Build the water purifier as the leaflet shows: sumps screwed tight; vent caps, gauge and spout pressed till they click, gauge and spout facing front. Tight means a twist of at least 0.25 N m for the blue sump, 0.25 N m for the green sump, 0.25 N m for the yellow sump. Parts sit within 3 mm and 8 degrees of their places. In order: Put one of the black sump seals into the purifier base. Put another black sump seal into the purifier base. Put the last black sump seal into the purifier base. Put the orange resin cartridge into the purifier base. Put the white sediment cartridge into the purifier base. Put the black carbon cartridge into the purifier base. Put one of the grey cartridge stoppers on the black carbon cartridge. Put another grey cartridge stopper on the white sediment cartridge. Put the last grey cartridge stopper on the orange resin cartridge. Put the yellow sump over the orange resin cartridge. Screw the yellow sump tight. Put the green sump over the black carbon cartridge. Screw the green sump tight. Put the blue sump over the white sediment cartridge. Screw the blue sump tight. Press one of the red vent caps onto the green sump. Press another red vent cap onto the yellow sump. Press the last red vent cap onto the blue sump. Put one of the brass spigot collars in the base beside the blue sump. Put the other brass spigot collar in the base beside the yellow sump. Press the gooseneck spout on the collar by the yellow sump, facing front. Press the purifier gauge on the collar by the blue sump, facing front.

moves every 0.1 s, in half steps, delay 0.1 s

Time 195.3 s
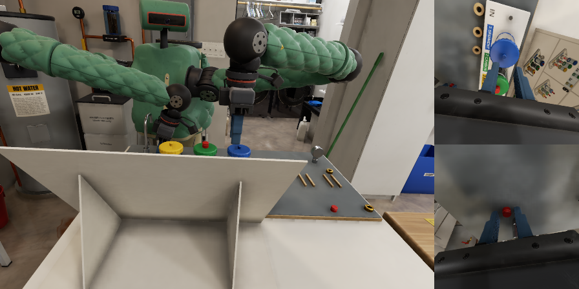C526 R454596429469595500501500400028e350510431 L519555378499600500501500400028e611516463

R496500502500500500472 L596514491
L598516491
R499498503 L600518490e526556530
L600520490e523556529
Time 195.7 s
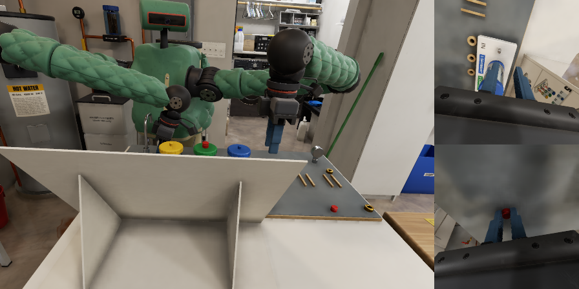C526 R454597429469595500501500400015e349510431 L541559375500600501501501400028e618528472

L600524490
L596526491
R496486502 L595532492
R498470501 L592540491
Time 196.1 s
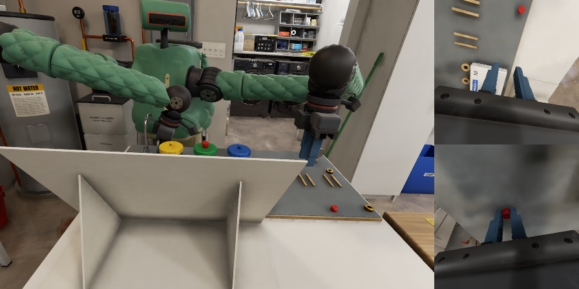C526 R454596429469595500501500400015e349510431 L560565373499600501501501400028e622537478

R501444497 L584550492
R506416489 L577560493
R510402474 L563566495
R517404458e519462509 L542566497
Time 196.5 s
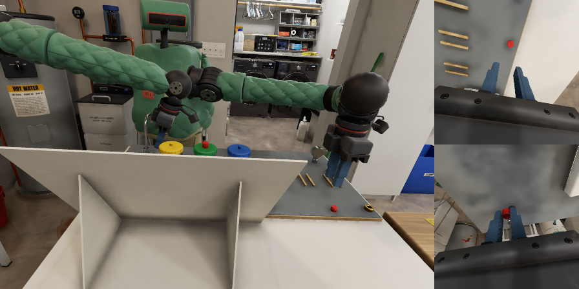C526 R455583427469595500501500400015e348505433 L578577371500600501501501400028e625547484

R523412442e533468506 L522556499
R528424429 L509538501
R531436419 L503520501
R534448416e563472499 L499504503
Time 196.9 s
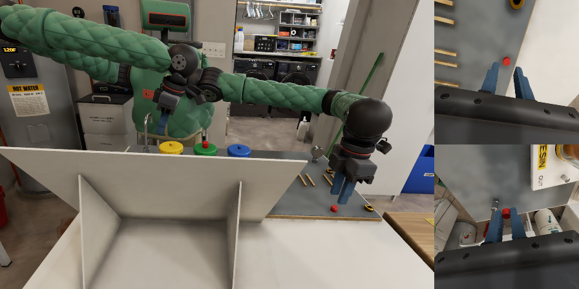C526 R461565413469595500501501400015e353497435 L583589370500600501501501400028e626552487

R538456410e574460505
R540458407e580480498
R535468413
R529474420
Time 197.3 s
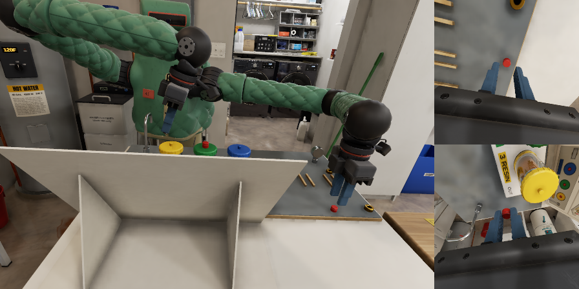C526 R470555390469595501501501400015e369491436 L583589370500600500501500400028e626552488

R522486439
R515498463
R507502482
hold
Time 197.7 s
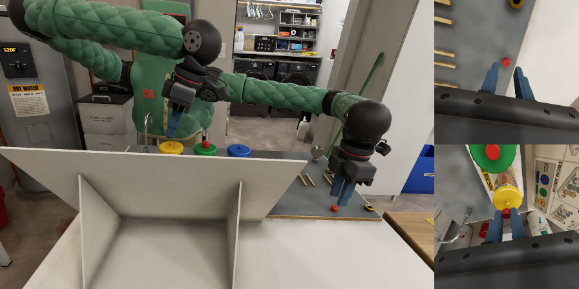C526 R474554381469595500501501400015e375492435 L583589370500600501501501400028e626552488

hold
hold
hold
hold
R501504502
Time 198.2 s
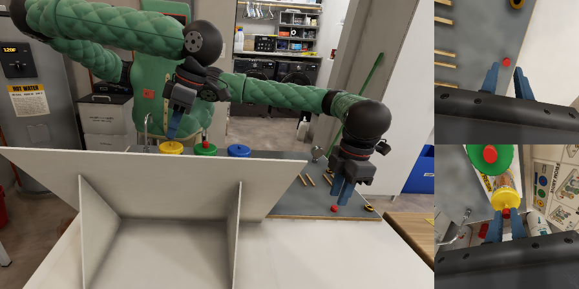C526 R474554380469595500501500400015e376493434 L583589370500600500501500400028e626552488

R501512502
R499514503
R499512503
R497510503
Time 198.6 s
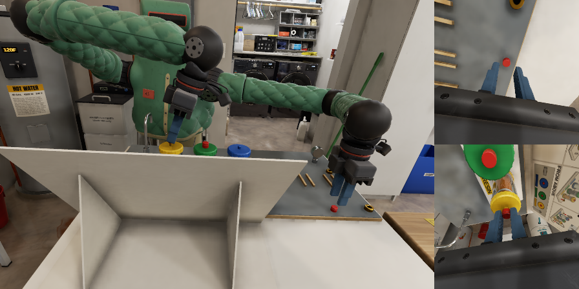C526 R475557380469595500501500400015e376494434 L583589370500600500501500400028e626552488

R497510503
R499516503
R499510503
R501508502497500499500
